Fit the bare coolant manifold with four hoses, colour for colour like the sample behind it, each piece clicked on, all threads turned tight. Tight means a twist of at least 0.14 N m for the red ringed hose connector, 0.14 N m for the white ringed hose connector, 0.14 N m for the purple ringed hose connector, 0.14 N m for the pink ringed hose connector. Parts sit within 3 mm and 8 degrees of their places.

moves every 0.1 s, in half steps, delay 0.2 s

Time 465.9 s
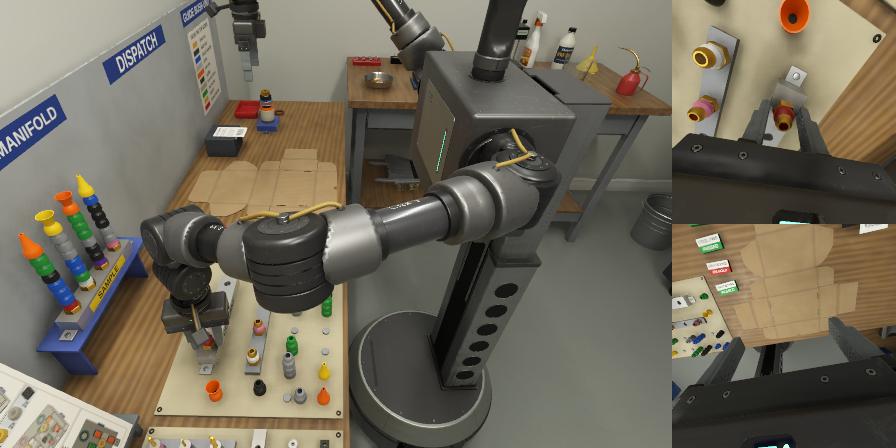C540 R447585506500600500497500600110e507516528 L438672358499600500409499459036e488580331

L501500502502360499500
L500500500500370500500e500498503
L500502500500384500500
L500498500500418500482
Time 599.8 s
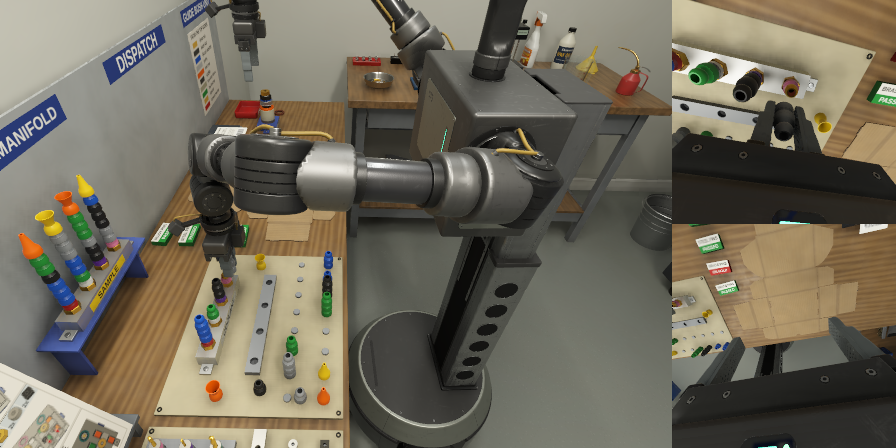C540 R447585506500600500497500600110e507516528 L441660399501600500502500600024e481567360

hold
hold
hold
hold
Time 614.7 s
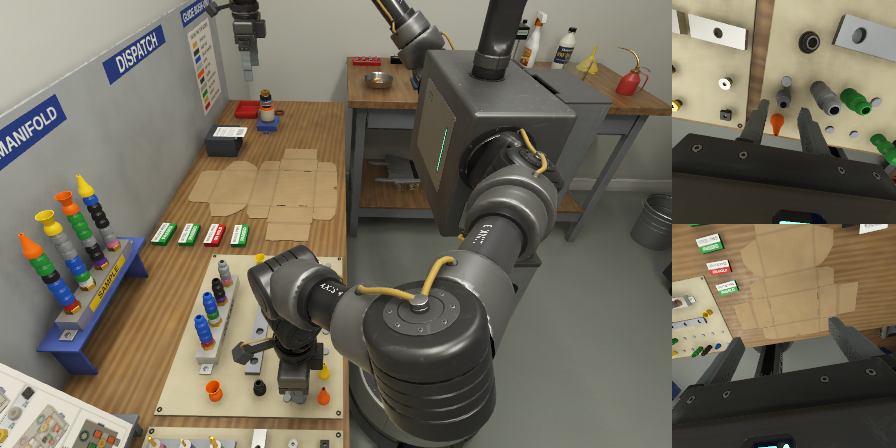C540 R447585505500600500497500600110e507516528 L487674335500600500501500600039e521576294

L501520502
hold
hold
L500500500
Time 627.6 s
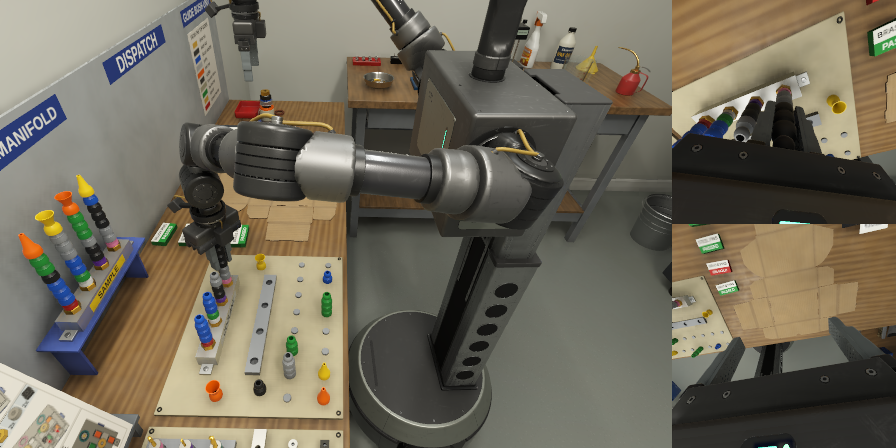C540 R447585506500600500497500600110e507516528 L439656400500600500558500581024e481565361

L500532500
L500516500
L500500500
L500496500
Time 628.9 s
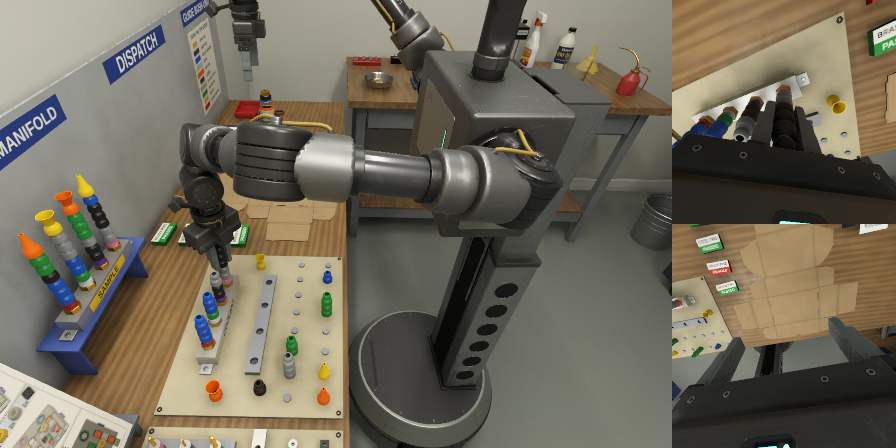C540 R447585506500600500497500600110e507516528 L439656400500600500559500581024e481565360

L500496500
L500478500
L500454500
L500420500500496500500
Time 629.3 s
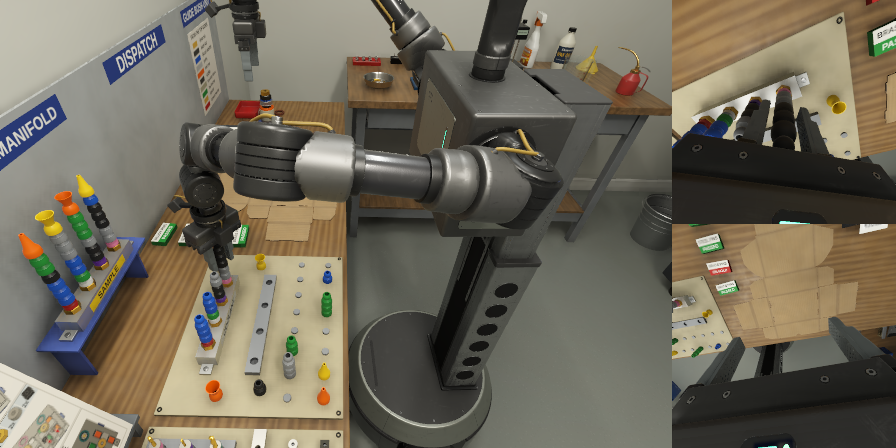C540 R447585506500600500497500600110e507516528 L439656400500600500559500581036e481564360

L503400497500494500503e519432497
L510404481500492500500e527422483
L520428458500492500500e529432463
L532472429500490500500e528464430
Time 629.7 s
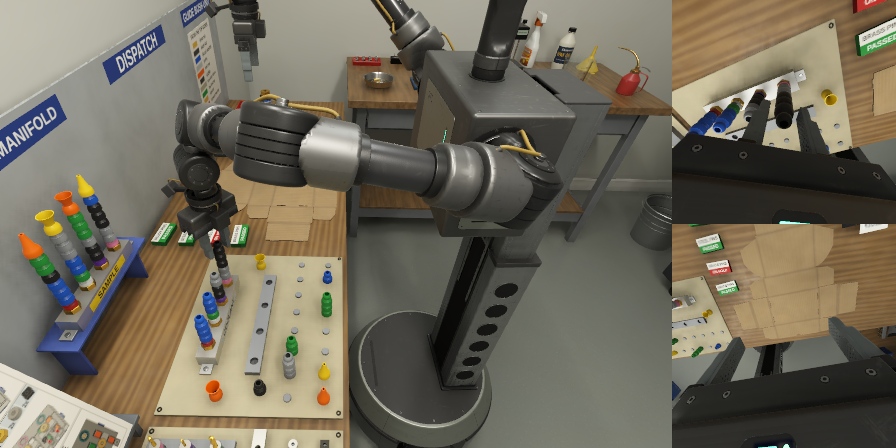C540 R447585506500600500497500600110e507516528 L439641399500600500556500583039e484553359

L541512411502490499500e526496406
L548540398502490499500
L547546396502492499500
L548544398499492498500
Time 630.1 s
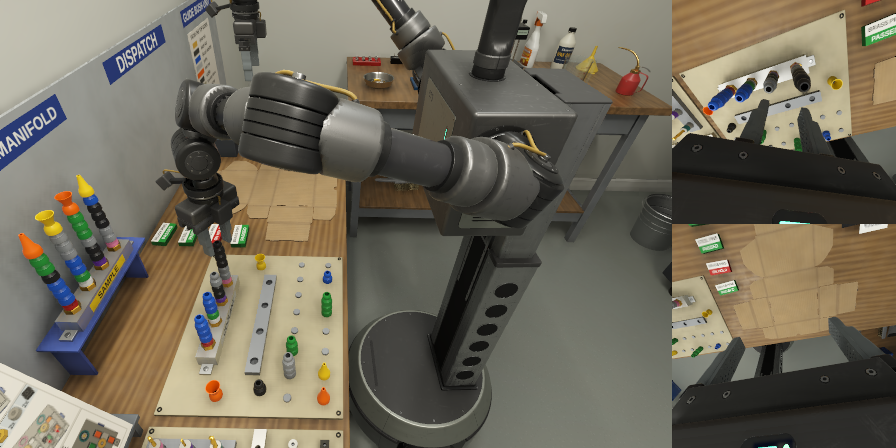C540 R447585506500600500497500600110e507516528 L445637386500600500551500586039e489549344

L549542399499492498500
L550542401500490500500
L548544398500490500500
L546544399500492500500
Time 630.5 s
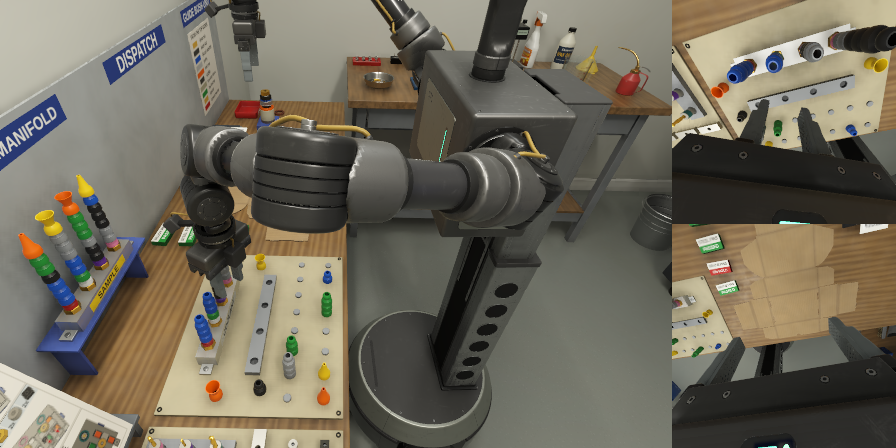C540 R447585506500600500497500600110e507516528 L454645367500600500547500588039e496554325

L546544399500492500500
L544540409500492500500
L537536422500490500500
L526532447499490498500
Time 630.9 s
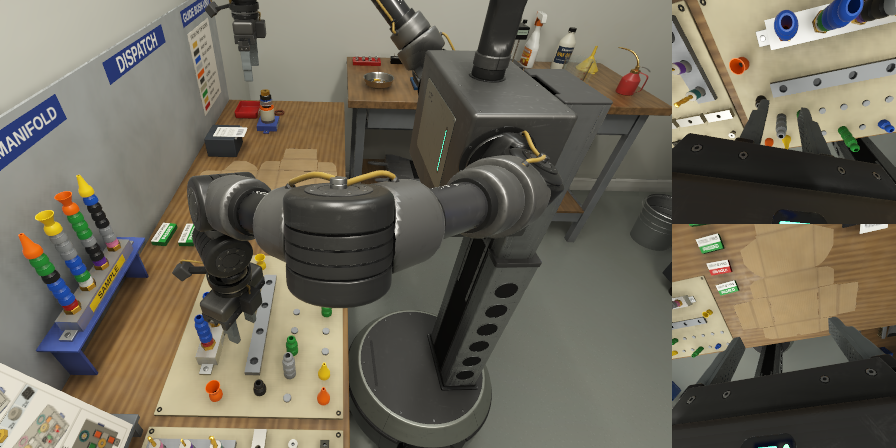C540 R447585505500600500497500600110e507516528 L462654348500600501541499591039e506560309

L516530469499492498500
L504518489
hold
L500500500498498501500
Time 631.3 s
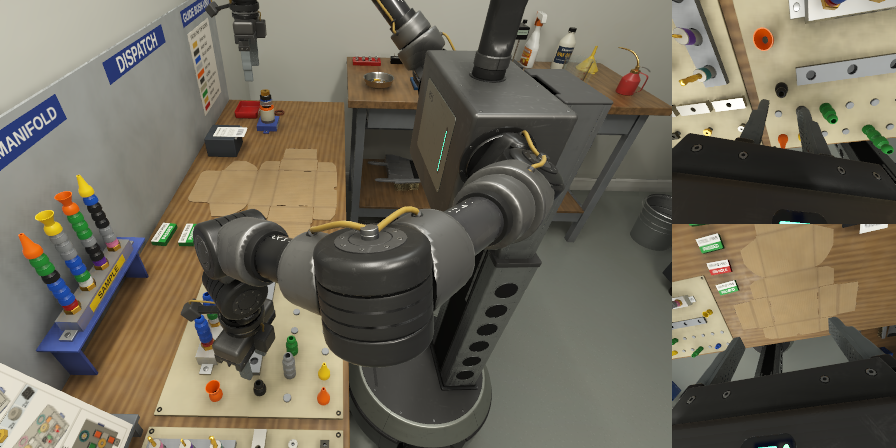C540 R447585505500600500497500600110e507516528 L467660339500600501536499593039e510564304

hold
hold
hold
L500524500
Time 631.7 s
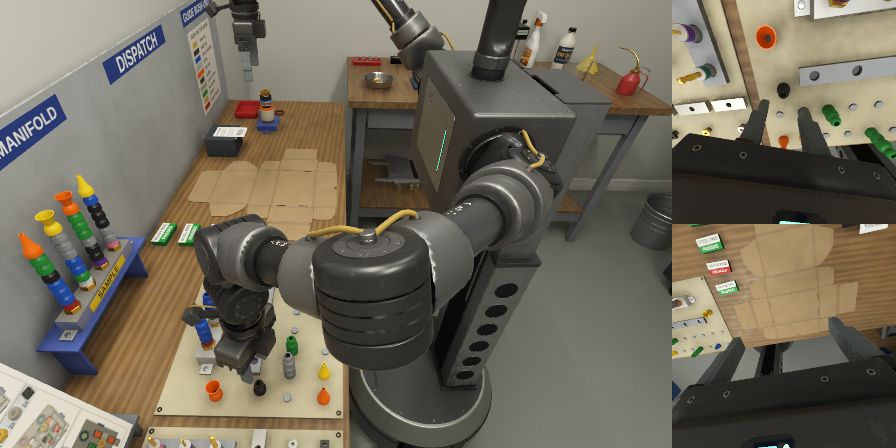C540 R447585506500600500497500600110e507516528 L467660338500600500535500594039e510564304

L500550500
L502576499
L499582498e489560499
L500576500e488558502
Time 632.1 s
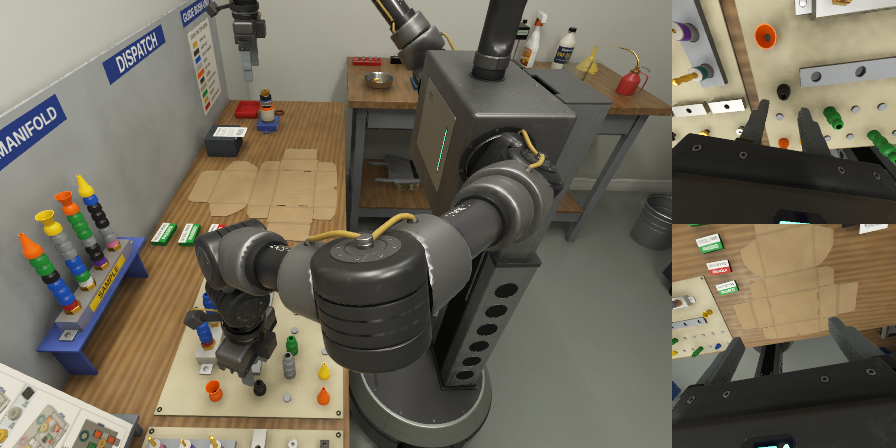C540 R447585506500600500497500600110e507516528 L467666339500600500535500594039e509569305

L500560500e493546501
L500536500
L501520502
hold
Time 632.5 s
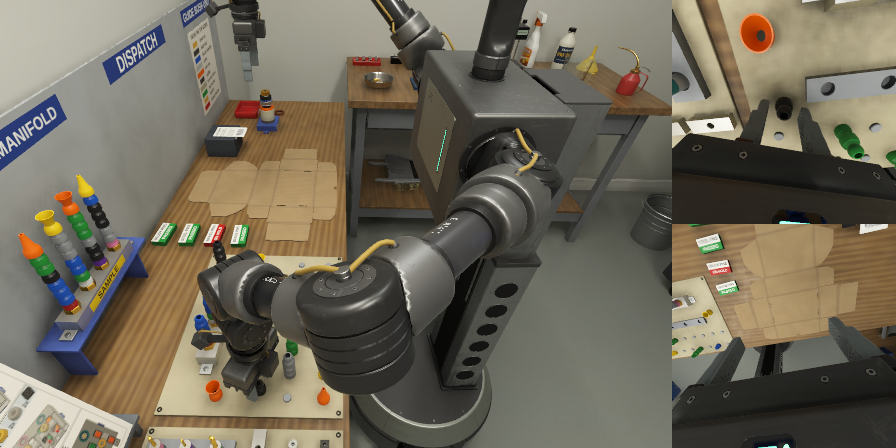C540 R447585505500600500497500600110e507516528 L467679338500600500535500594039e507578305

hold
hold
L500498500500500500479
hold
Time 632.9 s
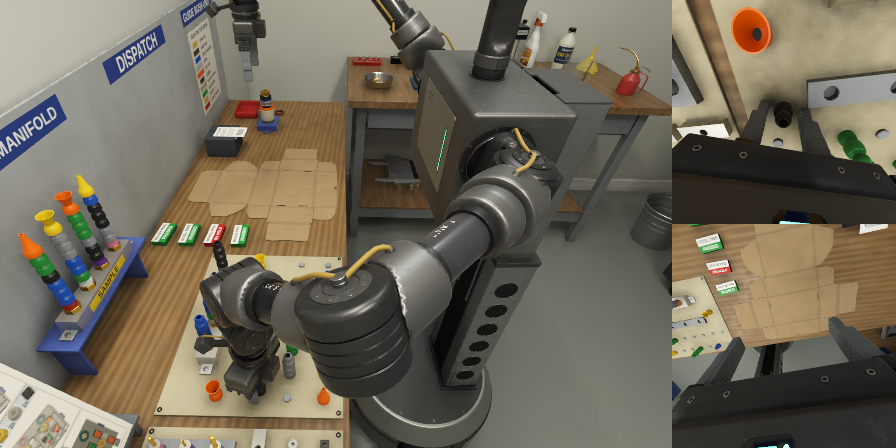C540 R447585506500600500497500600110e507516528 L467681338500600500535500594039e507578305

hold
L500500500
hold
L500500500500500500492
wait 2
L500482500
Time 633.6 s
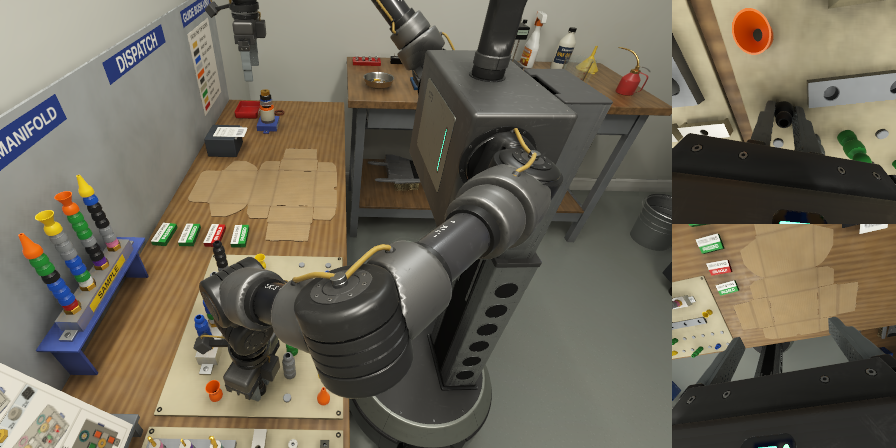C540 R447585506500600500497500600110e507516528 L467680338500600500535500594024e507578305

L497462503
L482436513
L464422525
L445414538
L435414546
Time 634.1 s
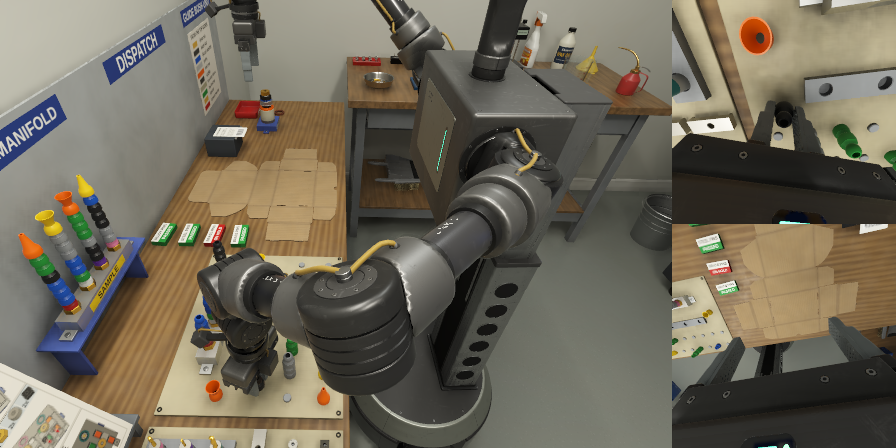C540 R447585505500600500497500600110e507516528 L465673340500600500535500594024e506573306

L430414550
L427416550
L429418549
L430420547e463454575
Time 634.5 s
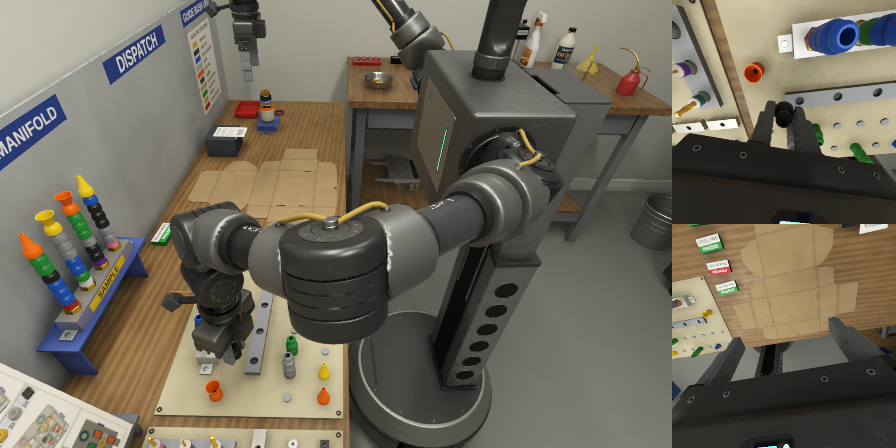C540 R447585506500600500497500600110e507516528 L453656348500600500535500594024e499564317

L441446541e467468569
L453478534e472486557
L473508520
L488520507
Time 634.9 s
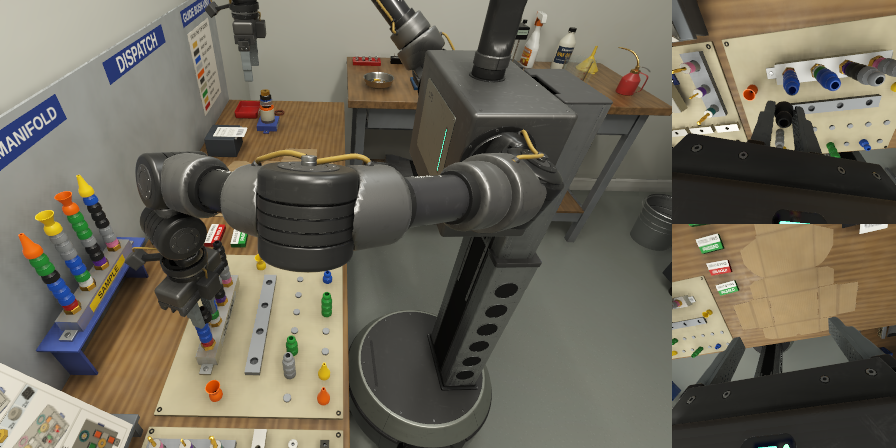C540 R447585506500600500497500600110e507516528 L441644357500600500535500594024e492558330

L499518498
hold
hold
hold
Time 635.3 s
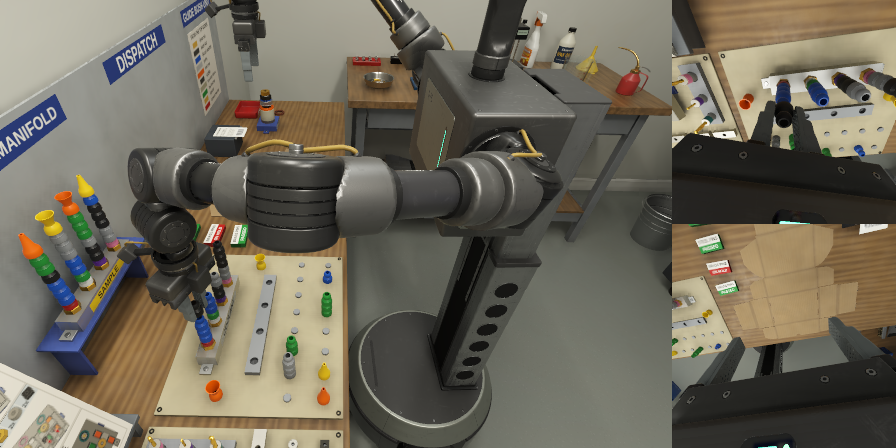C540 R447585505500600500497500600110e507516528 L438647358500600500535500594024e491560332

hold
L500514500500500500490
L500530500
L500538500
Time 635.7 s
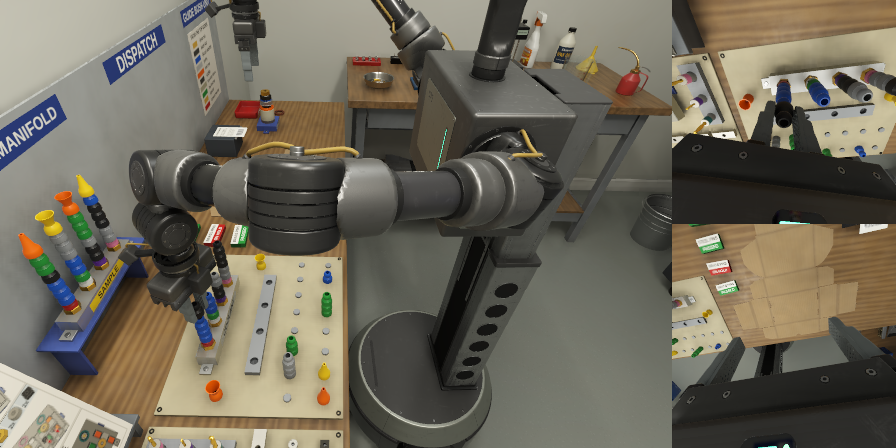C540 R447585506500600500497500600110e507516528 L438647358500600500535500594024e491560332

L500536500
L500530500
L500534500
L500536500
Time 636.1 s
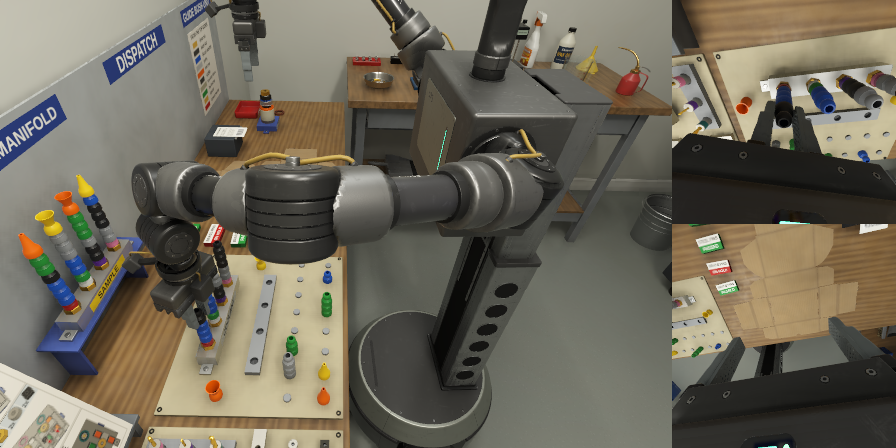C540 R447585506500600500497500600110e507516528 L438651358500600500535500594024e490563332

L500532500
L500516500
L500500500
L500498500
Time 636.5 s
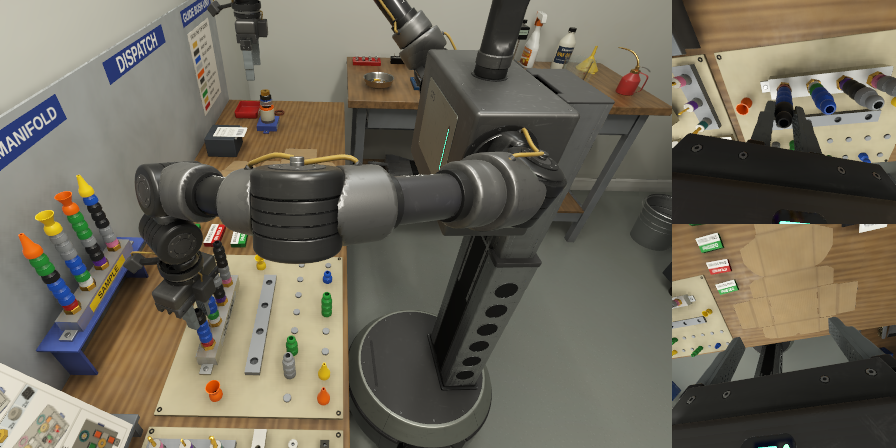C540 R448585506500600500497500600110e507516528 L438652358499600499535501594024e490563331

L500496500502502499500
hold
hold
hold
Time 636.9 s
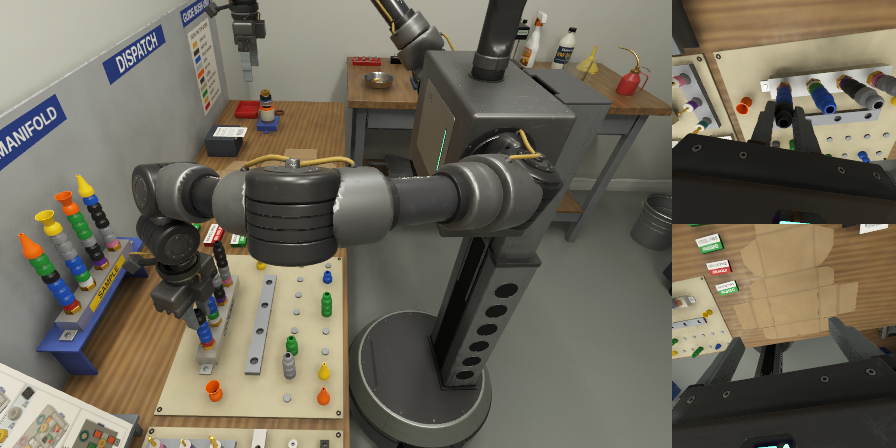C540 R447585506500600500497500600110e507516528 L438652358500600500535500594024e490563331

L500498503
L500500503500502500512
hold
L500500500
hold
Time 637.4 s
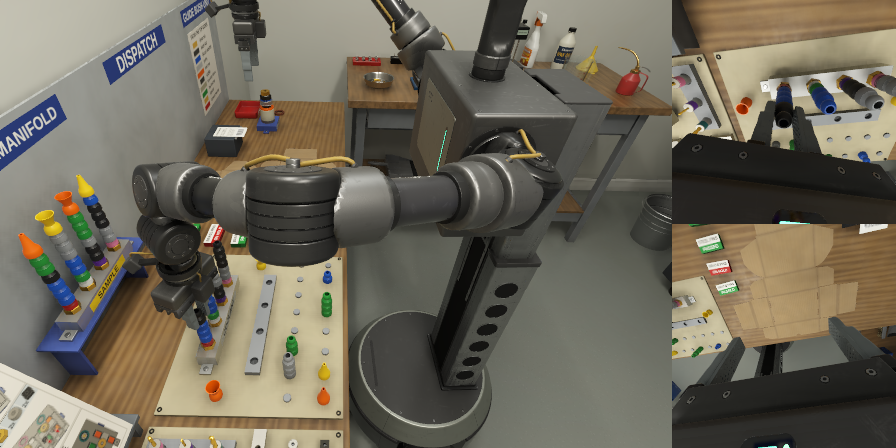C540 R447585505500600500497500600110e507516528 L438652358499600500535500594035e490563331

L502496499
L502480499
L504460499
L522448495500504500500
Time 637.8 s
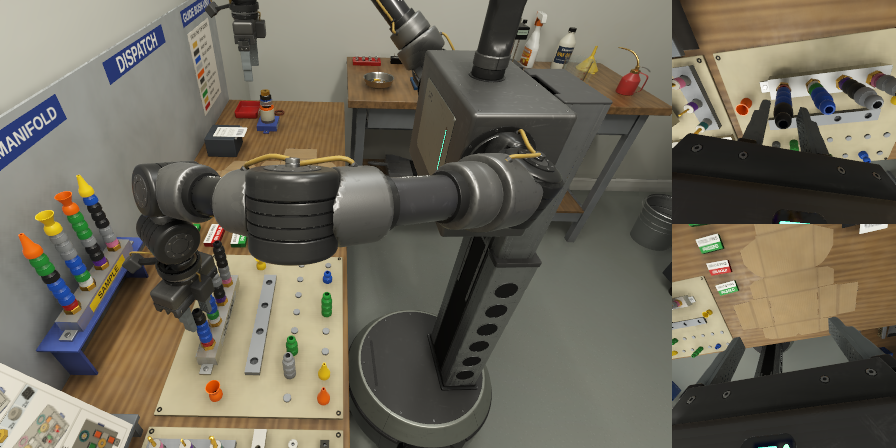C540 R447585506500600500497500600110e507516528 L438651358500600500536500593036e490563331

L544454490500510500504e530458467
L568486482502514499500e541472446
L587520477502514499500
L598544474502512499500
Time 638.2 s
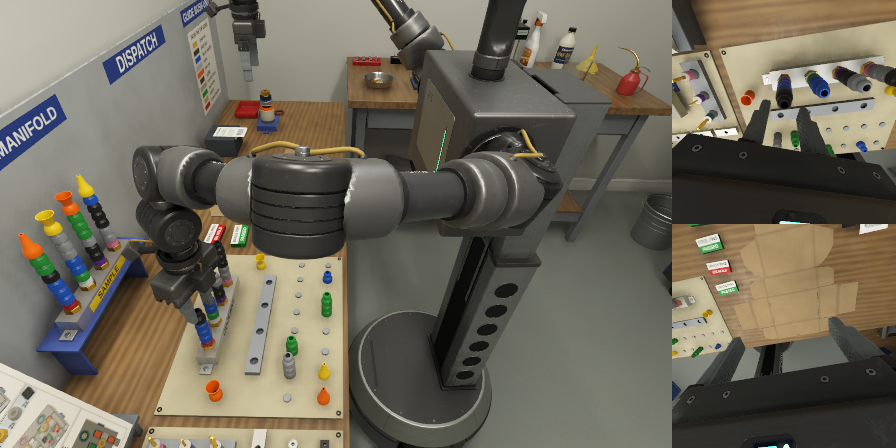C540 R447585506500600500497500600110e507516528 L443643357499600500539500592039e495556326

L599550475500512500500
L597548476500514500500
L597546476499514498500
L590542477500514497500
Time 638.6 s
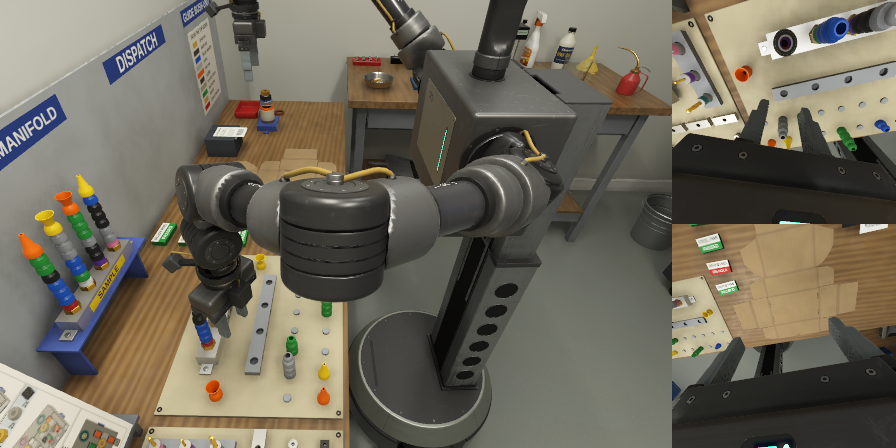C540 R447585505500600500497500600110e507516528 L461650352499600500547500588040e504560312

L577538480502512499500e536520459
L558530486500512500500
L541520490500512500500
L522510495
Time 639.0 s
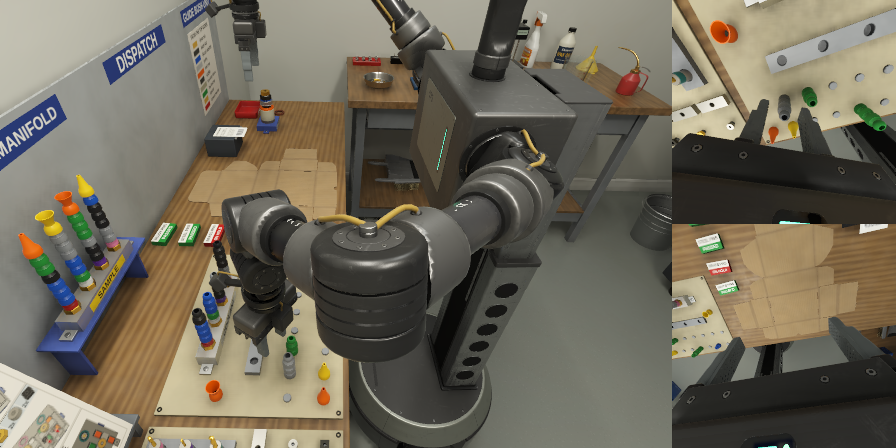C540 R447585506500600500497500600110e507516528 L477658348500600500554500584040e511564303

hold
L501500502500502500500
hold
L500500500
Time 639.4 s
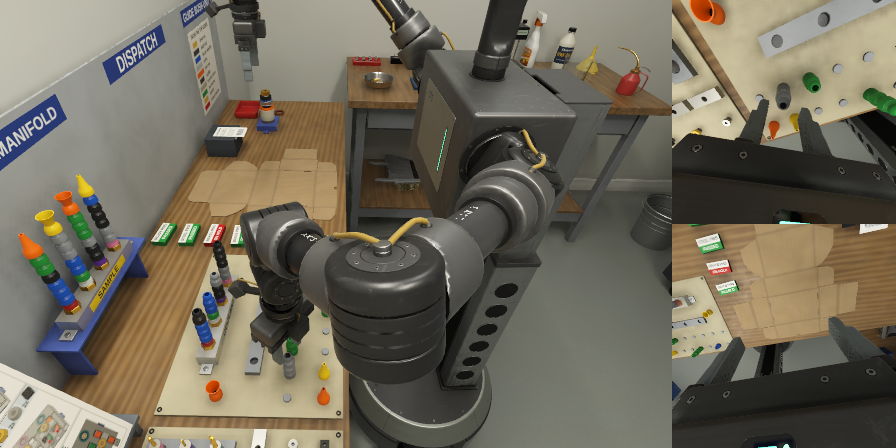C540 R447585506500600500497500600110e507516528 L481660347500600500558500581040e513565302

hold
L500512500
L500536500
L499562498
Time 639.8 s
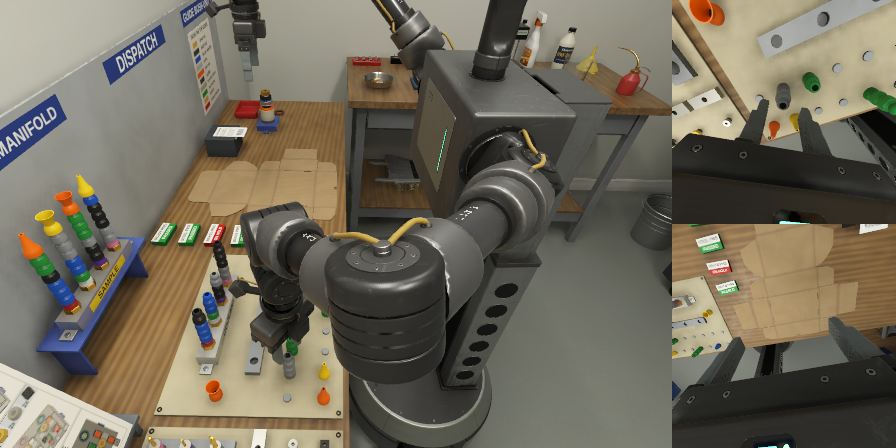C540 R447585506500600500497500600110e507516528 L481660347500600500559500581040e512565302

L499580498
L499580498
L500568500
L500546500500500500500
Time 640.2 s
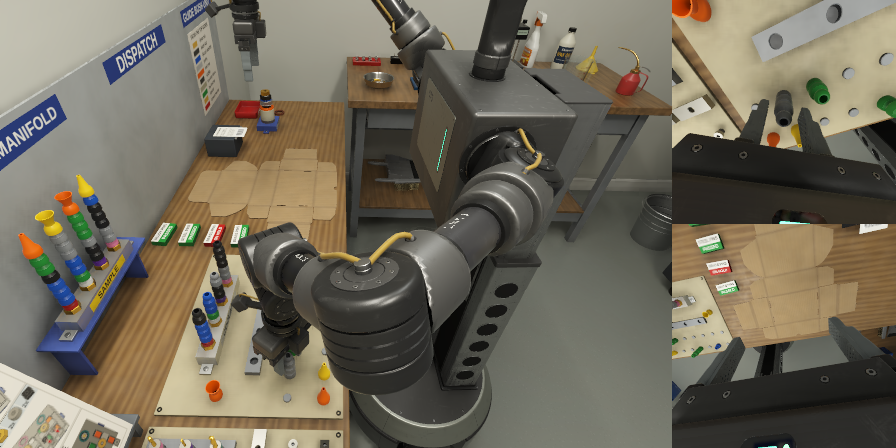C540 R447585505500600500497500600110e507516528 L481674347500600500559500581040e509574303

L501528502
L501512502
hold
hold
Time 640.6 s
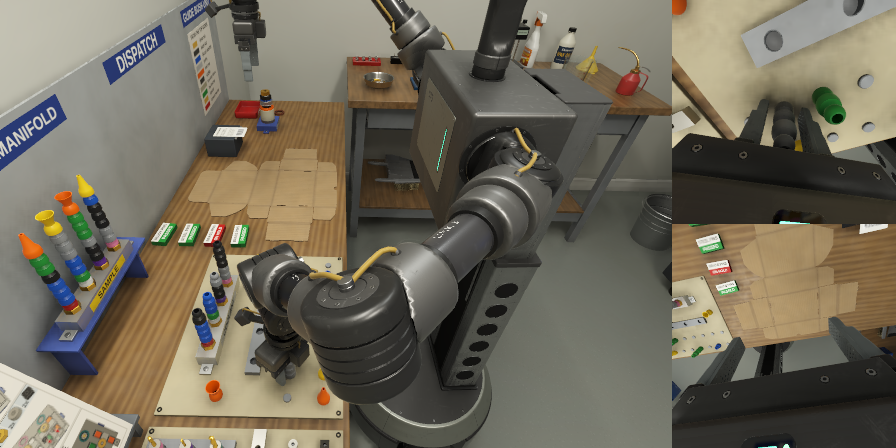C540 R447585506500600500497500600110e507516528 L481680347500600500559500581040e508578304

L500500500500500500479
hold
hold
hold
hold
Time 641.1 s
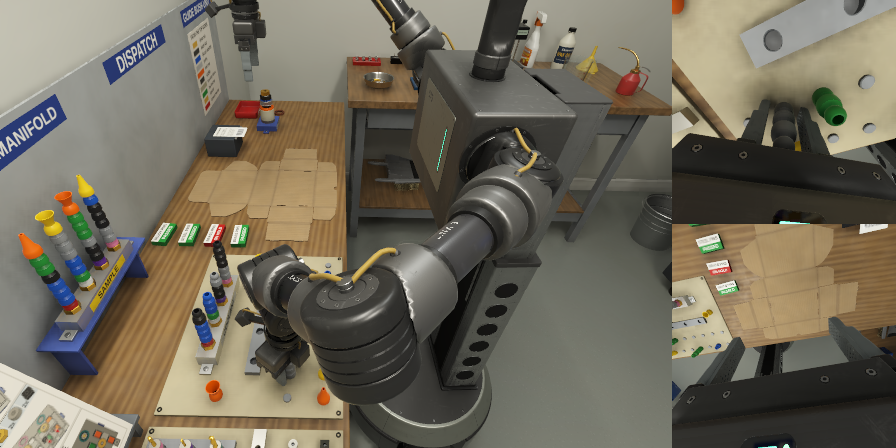C540 R447585506500600500497500600110e507516528 L480680347500600500559500581025e508578304

hold
hold
L500500500500500500490
hold
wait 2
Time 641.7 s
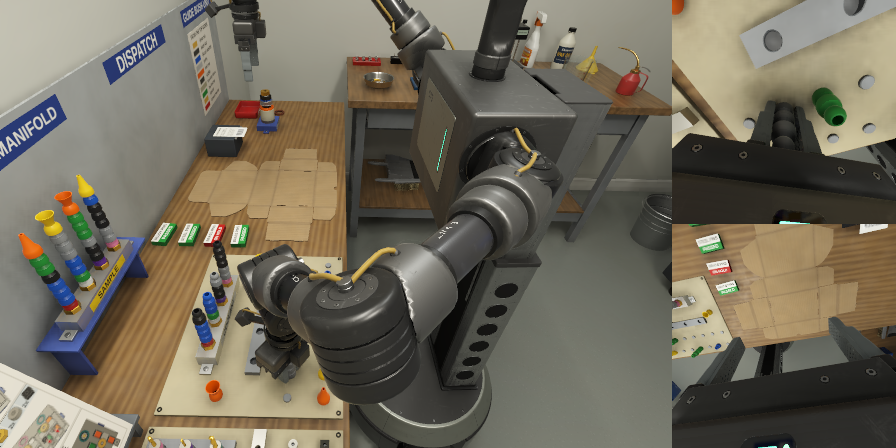C540 R447585506500600500497500600110e507516528 L480680347500600500559500581024e508578304

hold
L502482499
L500462500
L491432505
L477416514
L452418530
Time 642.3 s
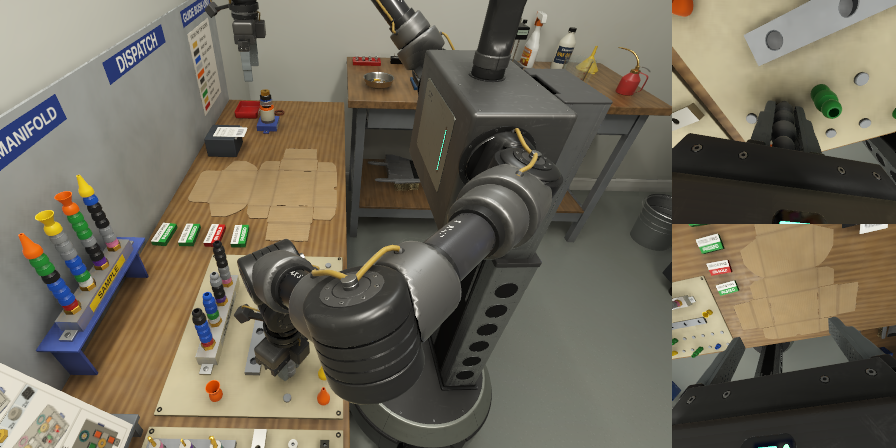C540 R447585505500600500497500600110e507516528 L480674347500600500559500581024e509575303

L429430543
L413442552
L410444554
L410444554
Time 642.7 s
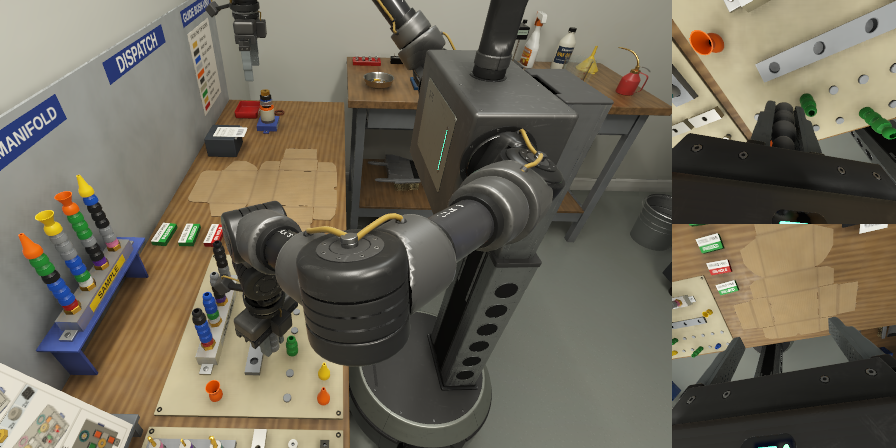C540 R447585506500600500497500600110e507516528 L469660354501600500559500581024e503566311

L410442554
L413444552e455466584
L413446552e459464589
L419458546
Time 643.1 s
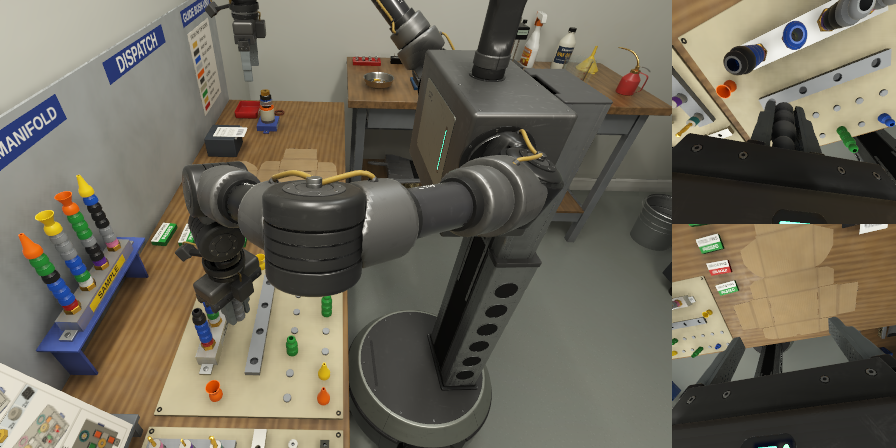C540 R447585505500600500497500600110e507516528 L452650364501600500559499581024e494561325

L432476541
L458498524
L482514510
L497516500
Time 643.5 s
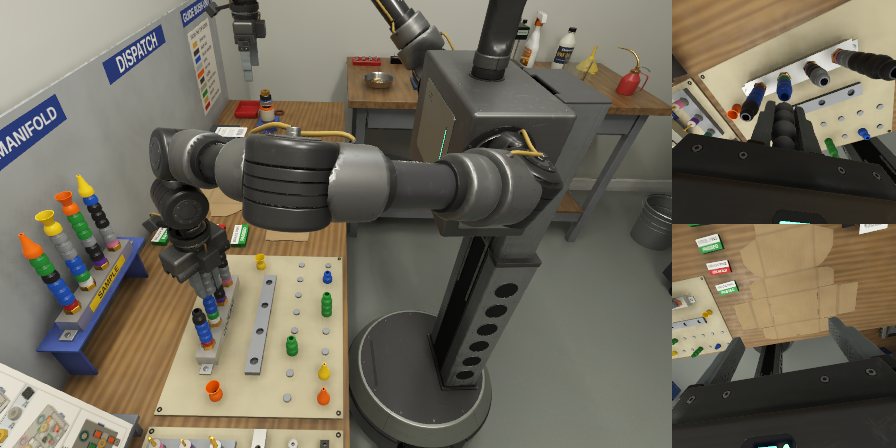C540 R447585506500600500497500600110e507516528 L439645372501600500559500581024e488558339

hold
hold
hold
hold
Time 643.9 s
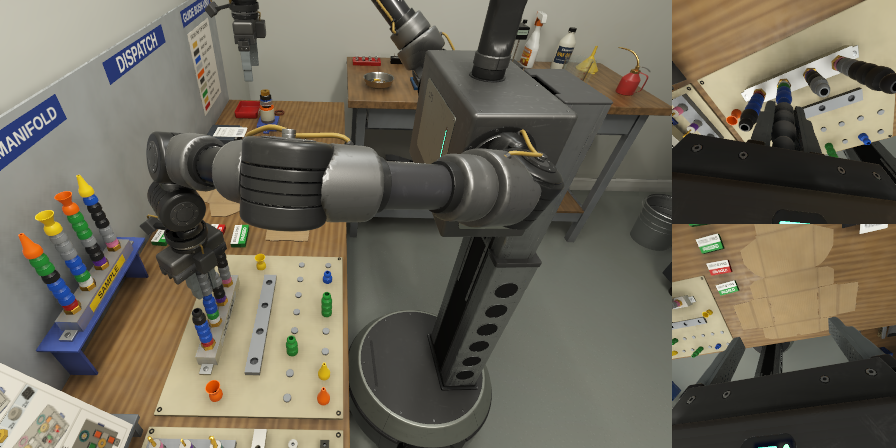C540 R447585505500600500497500600110e507516528 L439647372500600500559500581024e488559340

L498514501
L497528500
L497538500
L500536500
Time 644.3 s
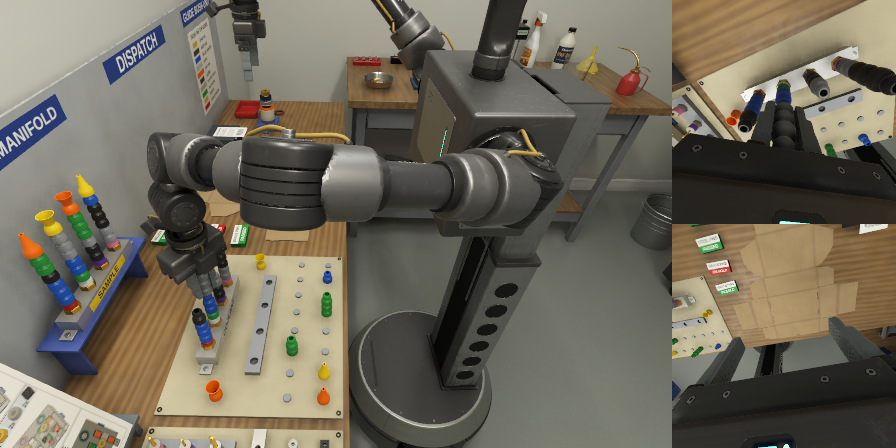C540 R447585506500600500497500600110e507516528 L438649372500600500559500581024e487560340

L501532502
L501532502
L500534500
L498532501
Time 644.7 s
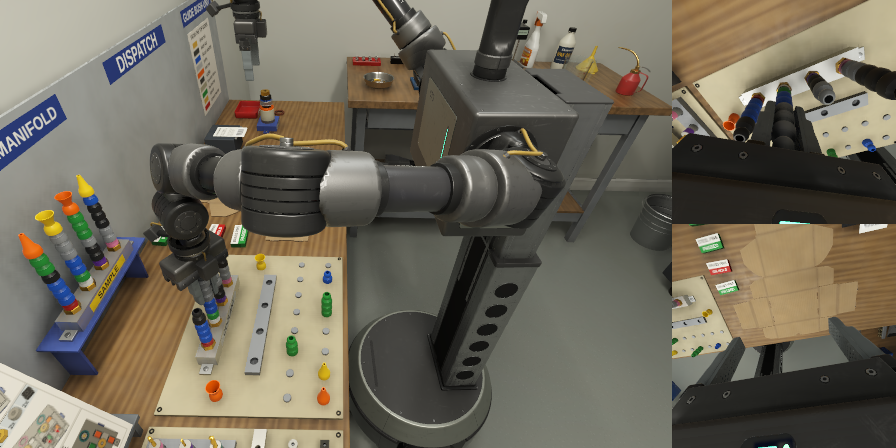C540 R448585506500600500497500600110e507516528 L438652372499600499558501581024e486563340

L497516500
L500498500
L500496500
L500494500
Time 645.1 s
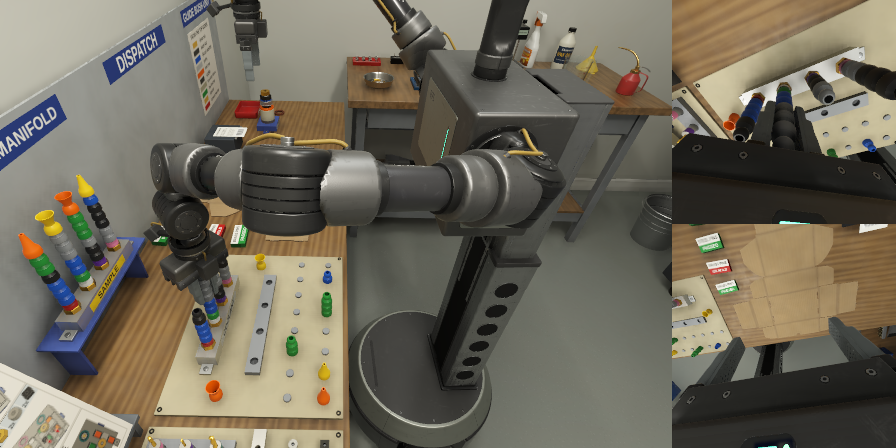C540 R448585506500600500497500600110e507516528 L438651372500600500559500581024e486562340

hold
hold
hold
L498498501
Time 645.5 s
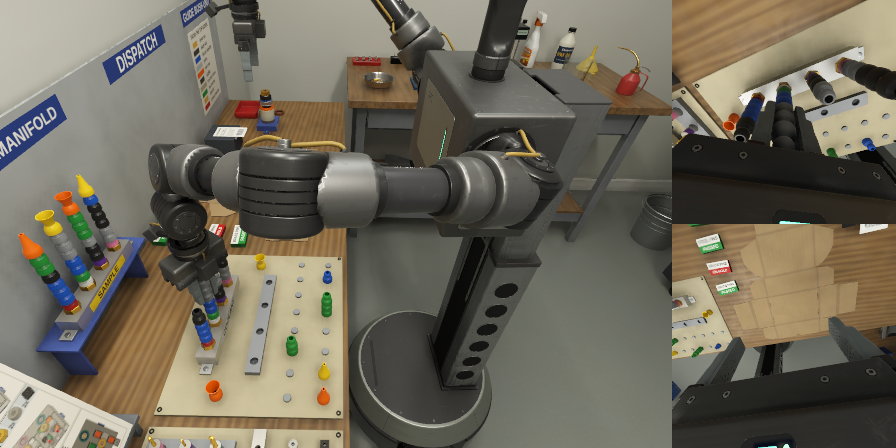C540 R447585506500600500497500600110e507516528 L438651372500600500559500581024e487562340

L498500501500500500512
hold
hold
hold
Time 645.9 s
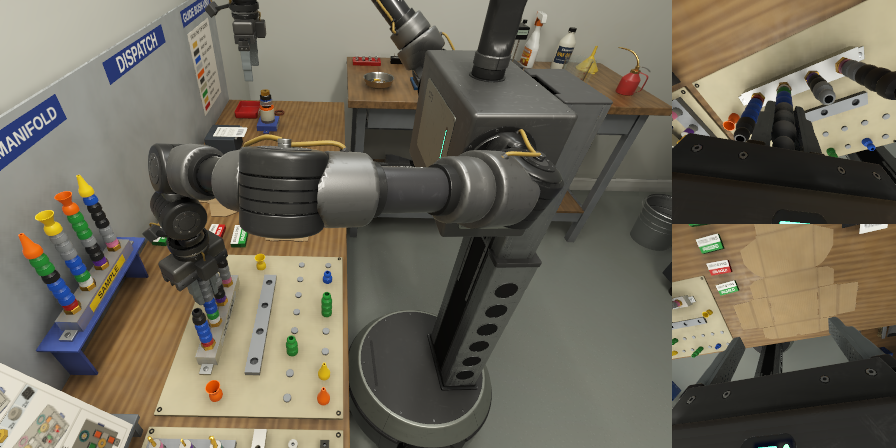C540 R447585506500600500497500600110e507516528 L438651372501600500559500581031e486562340

L502498499
L503478500
L503452500501498502500
L501420502501492502500e515440506
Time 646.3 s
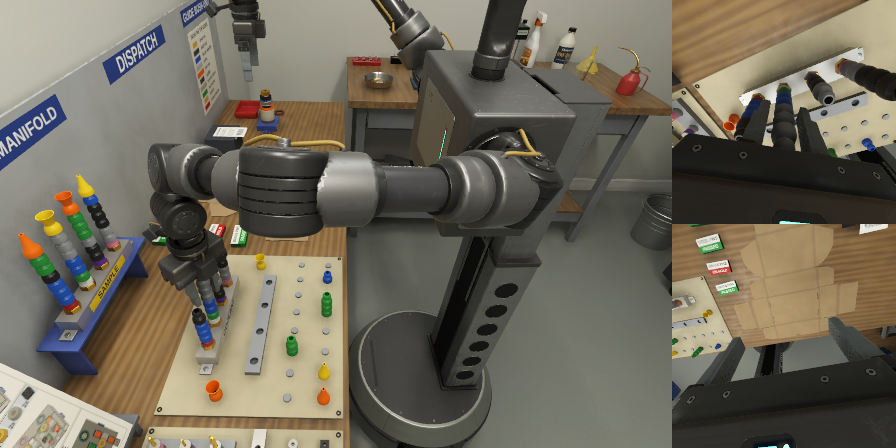C540 R447585506500600500497500600110e507516528 L438651372501600500559500581036e487562340

L503400500500486500503e520426512
L511392504500480500500e526416512
L526408507500478500500e530426501
L557460512500478500500e529456476
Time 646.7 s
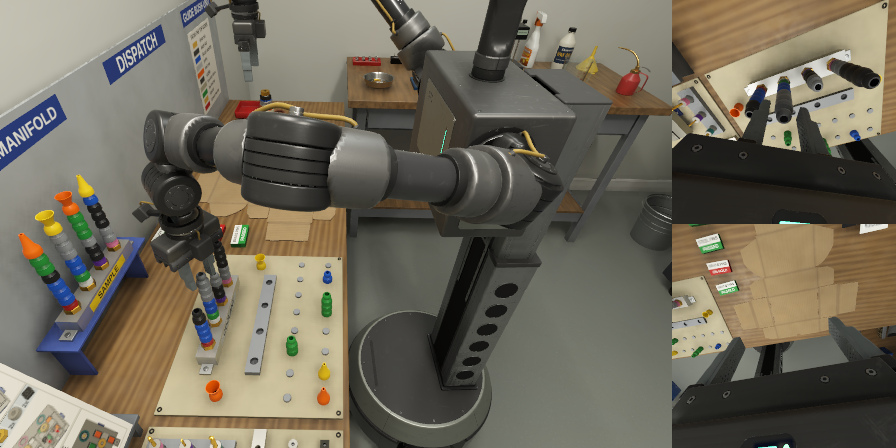C540 R447585506500600500497500600110e507516528 L439634372500600500552500585039e490549341

L582514515499480498500
L599554516499480498500
L601562518502480499500
L602560522502480499500
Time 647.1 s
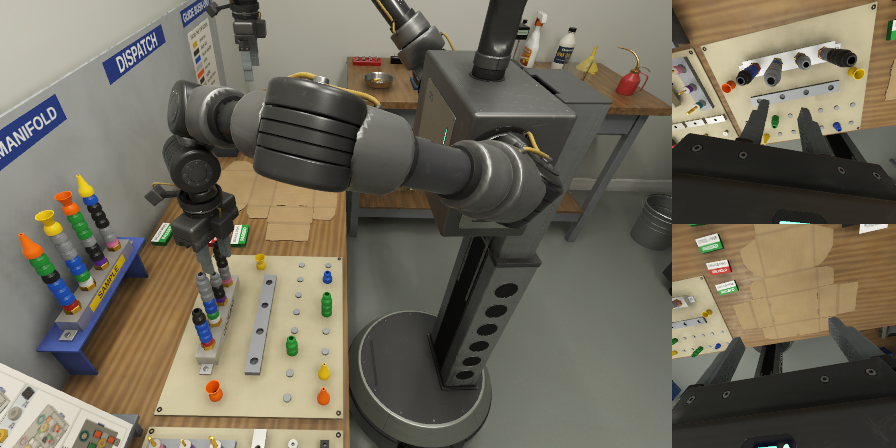C540 R447585506500600500497500600110e507516528 L452632375500600499540501592039e495545334

L603560524502480499500
L603560524500478500500
L603560521500478500500e495530488
L600560521500478500500
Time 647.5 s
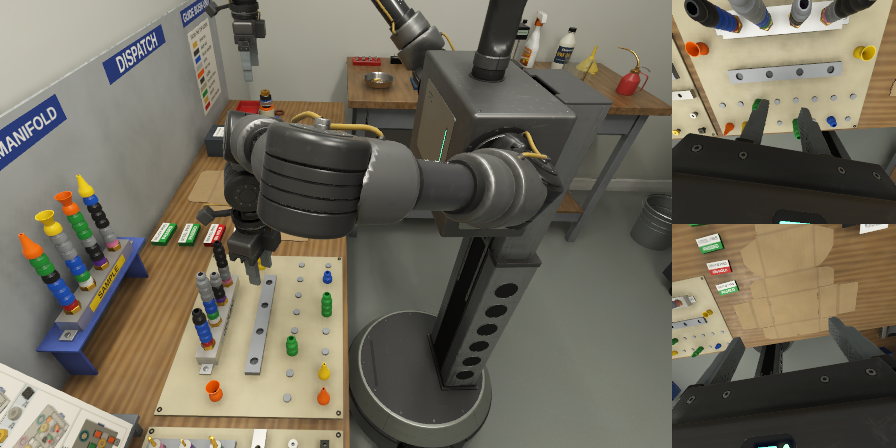C540 R447585506500600500497500600110e507516528 L471643379500600500528500596039e496552327

L600558521500480497500
L593554519500480497500
L581546516502480499500
L560536513500478500500
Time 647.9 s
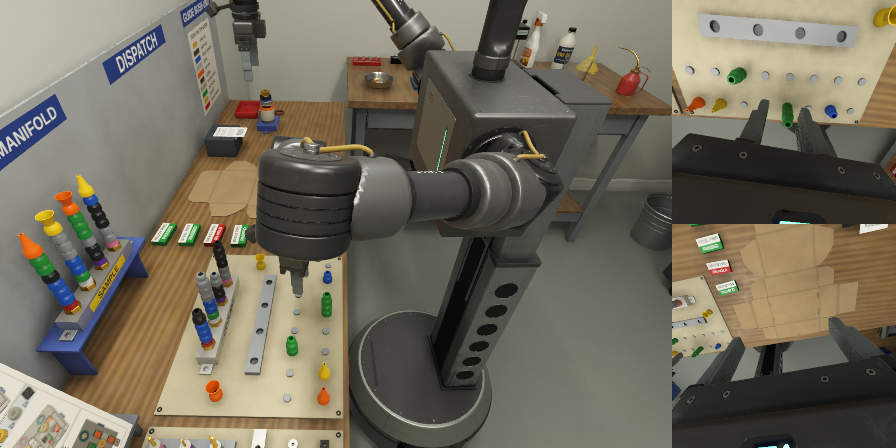C540 R447585506500600500497500600110e507516528 L490654383500600500514500599039e493558328

L542526510500480500500
L522512505500486500500
hold
hold
